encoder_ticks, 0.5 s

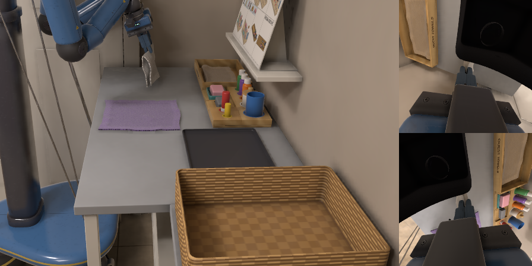R joints -56 8 114 -18 -109 -42, 370 96 145, 35 -1 -94, 94 0 35, 4. L joints 1 -18 140 0 -102 -91, 370 220 144, 35 1 -93, -93 0 -35, 4. Torso joints 687. Base. Camera 370 -1665 624, 11 90 -42, 99 -10 4
1410,2141,3342,1840,804,1574,4,2059,1841,3646,2048,893,1013,4,687,0,0,2048

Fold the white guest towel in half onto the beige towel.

1402,2147,3357,1775,837,1555,0,2065,1840,3669,2054,953,1009,0,687,0,0,2048
